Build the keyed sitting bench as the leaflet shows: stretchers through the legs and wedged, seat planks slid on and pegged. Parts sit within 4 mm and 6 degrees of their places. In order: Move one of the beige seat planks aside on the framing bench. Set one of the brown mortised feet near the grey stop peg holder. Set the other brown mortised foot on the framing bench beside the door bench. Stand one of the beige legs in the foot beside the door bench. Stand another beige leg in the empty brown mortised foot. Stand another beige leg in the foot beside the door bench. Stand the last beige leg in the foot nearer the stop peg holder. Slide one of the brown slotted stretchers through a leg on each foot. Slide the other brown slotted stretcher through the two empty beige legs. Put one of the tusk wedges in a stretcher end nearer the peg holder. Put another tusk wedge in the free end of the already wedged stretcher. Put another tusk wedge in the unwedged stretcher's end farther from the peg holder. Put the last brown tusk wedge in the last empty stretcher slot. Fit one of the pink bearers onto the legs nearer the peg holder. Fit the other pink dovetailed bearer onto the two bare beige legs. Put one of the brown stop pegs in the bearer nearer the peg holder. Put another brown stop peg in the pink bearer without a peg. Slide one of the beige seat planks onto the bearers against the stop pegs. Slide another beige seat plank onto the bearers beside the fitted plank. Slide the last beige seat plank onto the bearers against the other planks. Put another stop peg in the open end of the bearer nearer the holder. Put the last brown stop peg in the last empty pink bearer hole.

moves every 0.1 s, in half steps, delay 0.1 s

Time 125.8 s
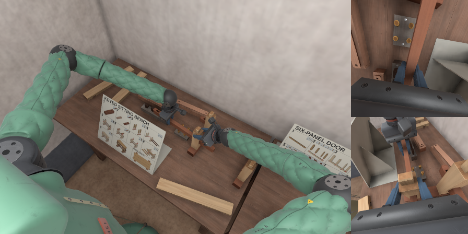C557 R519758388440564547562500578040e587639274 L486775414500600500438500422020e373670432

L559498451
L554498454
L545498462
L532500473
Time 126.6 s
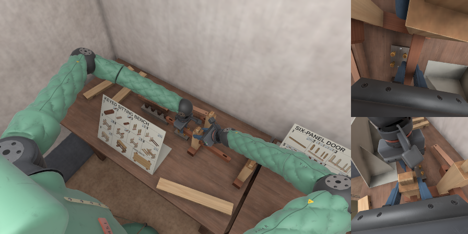C557 R519758388440564547562500578040e587639274 L502775401500600500438500422020e389674432

hold
L499500498500500500500
hold
L497500499
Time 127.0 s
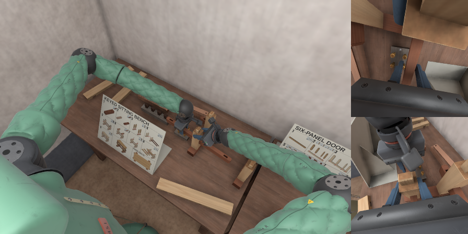C557 R519758388440564547562500578040e587639274 L502775401500600500438500422034e389674432

L490498504497500495500
L480498513490500487500
L465500524485500479500e425500500
L456498532481500474500
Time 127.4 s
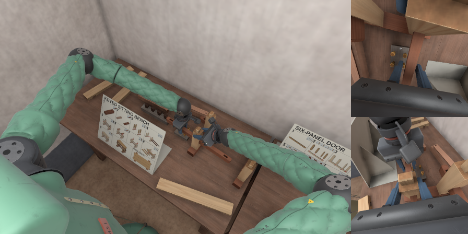C557 R519758388440564547562500578040e587639274 L499775403506600495438500422034e379674432

L451496535478500472500
L450496536476500470500
L453496534478500472500
L459498528480500475500
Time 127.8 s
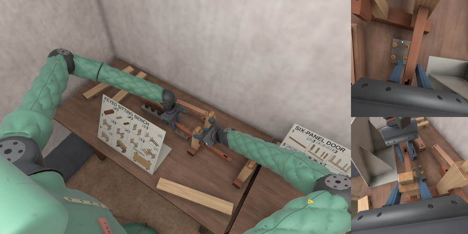C557 R519758388440564547562500578040e587639274 L489775411526594479438500422034e356674429

L471498521486500481500
L479498515492498486500
L488498507495500492500
L493498504497500495500
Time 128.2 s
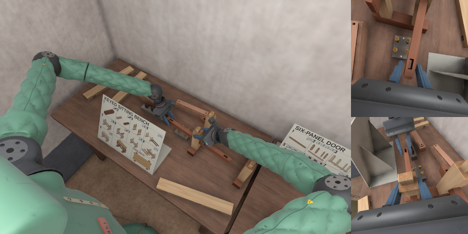C557 R519758388440564547562500578040e587639274 L483774416538588471438501422034e347675427

L496500500
L496500498
hold
L501500497500500500466
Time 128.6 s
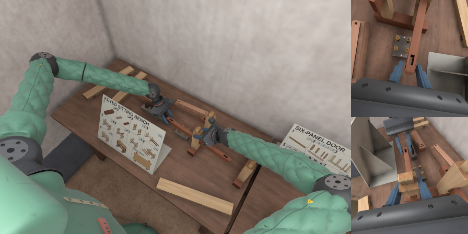C557 R519758388440564547562500578040e587639274 L482774417539587470438501422034e346675427

L501500497
hold
hold
hold
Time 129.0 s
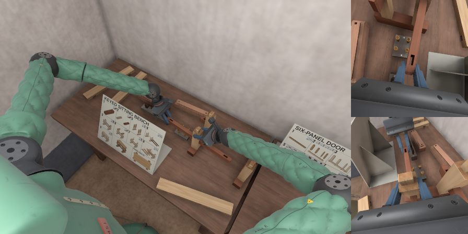C557 R519758388440564547562500578040e587639274 L482774417539587469438500422020e346675427

hold
L513498487e518498506
L526498477e529500508
L538500469
L540500466
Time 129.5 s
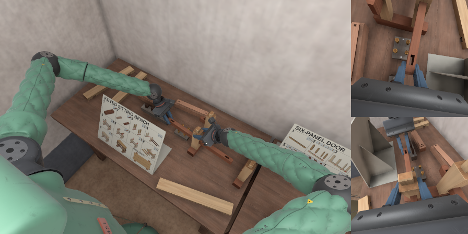C557 R519758388440564547562500578040e587639274 L486774414539587470438500421020e350675428

L536500468
L527500476
L518500484
L510498489
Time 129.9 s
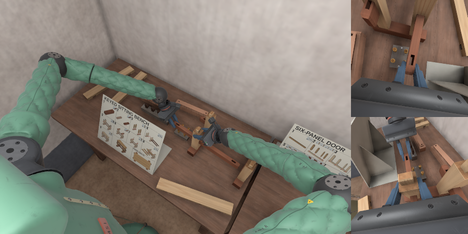C557 R519758388440564547562500578040e587639274 L493774408539587470438500422020e356677429

L505498492
hold
L502500496499500498500
hold
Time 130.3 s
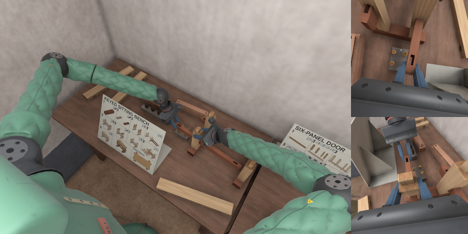C557 R519758388440564547562500578040e587639274 L494774408539587470438500422020e356677429

hold
hold
L505498492
L511498488
L515498486
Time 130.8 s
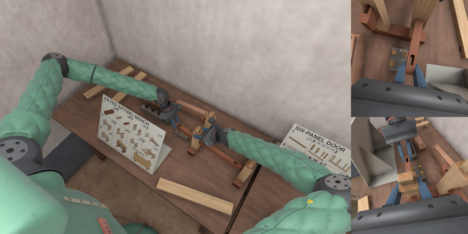C557 R519758388440564547562500578040e587639274 L494774407539587470438500422020e357678429

L515498486
L513498487
L512498485e521500503
L515498483
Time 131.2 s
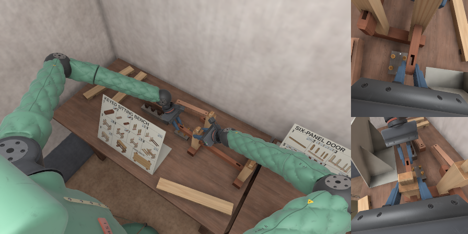C557 R519758388440564547562500578040e587639274 L497774405539587470438500422020e360678429

L522498479
L529500475
L534500472
L538500467
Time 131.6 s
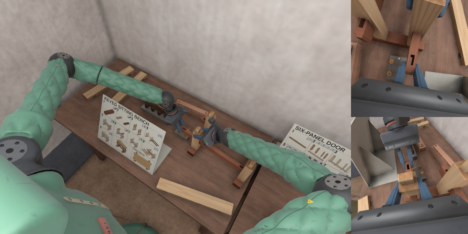C557 R519758388440564547562500578040e587639274 L502774401539587470438500422020e366679430

L538498467
L534498472
L527498476
L519500481e524502501
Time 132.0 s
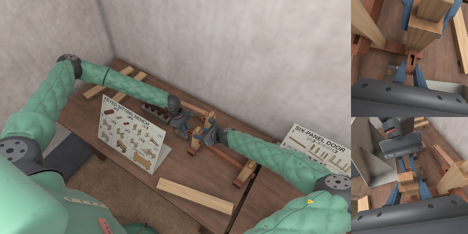C557 R519758388440564547562500578040e587639274 L510774395539587470438500422020e373681430

L511500488
L506498491
hold
hold
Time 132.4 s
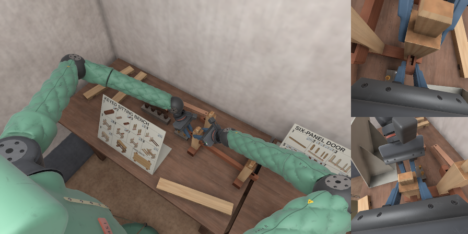C557 R519758388440564547562500578040e587639274 L512774393539587470438500422020e375681430

L501500497
hold
hold
R499500498500500500518 L501498497500500500516
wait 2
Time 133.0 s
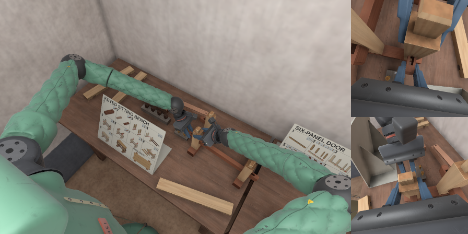C557 R519758388440564547562500578040e587639274 L512774393539587470438500422020e375681430

hold
hold
hold
R511486488 L496480500
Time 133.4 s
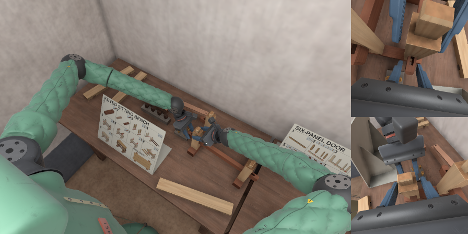C557 R519758388440564547562500578058e587639274 L512774393539587469438500422036e375681430

R524470478 L487458506
R542448465 L472440520504500502500
R550436452 L456444535508500509500
R556434439498500497500 L435474555512498519500e468458506
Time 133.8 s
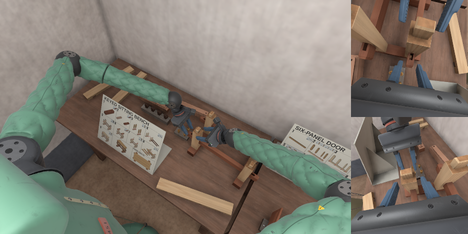C557 R527748381440564548562500578058e591630265 L507763398537589472438501422036e368675431

R553440427496500493500 L420506571519498526500
R551446419495502492500 L412524578521498529500
R550446414494502490500 L409528581522498531497
R547446414493502488500 L409526581522498531500e484480501
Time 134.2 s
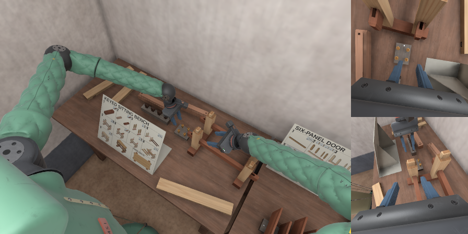C557 R538736365445569546563499577058e592612251 L489766414519597485439500421036e361669431

R546444415492502486500e487410442 L409524581524496530500e487478501
R544444416489504486500e493428424 L411524579522496528500e488484500
R540440416487504482500e499448408 L412524578521498529500e490490499
R539436415487504480500e500458398 L409524581522498531500e493492500
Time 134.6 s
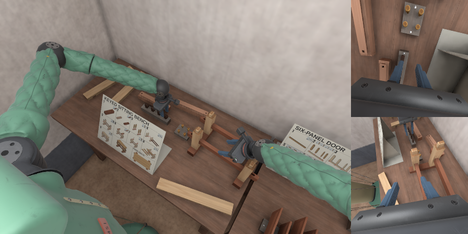C557 R547724348454578542565498576058e591596233 L470772432498600501441500419033e356665431

R537434416486504478500e496462399 L412522578524498530500e496492500
R535434417485504476500e491466399 L416522574521498527500e498496501
R535432419482506476500e490470400 L426518567518498524500e502498499
R535430417482506476500e486474402 L442512550514498519500
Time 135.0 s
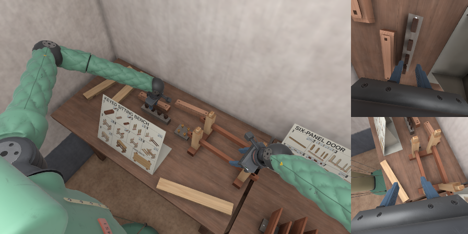C557 R554710330469588535567495574058e588587210 L453776448479597515442500418033e354663431

R536432418485504476500e484478406 L460508534511498514500
R535430417485504476500e483488405 L475506520508500509500
R532428416482506476500e490508400 L486504511504500507500
R528424421482506476500e494528404 L493502504
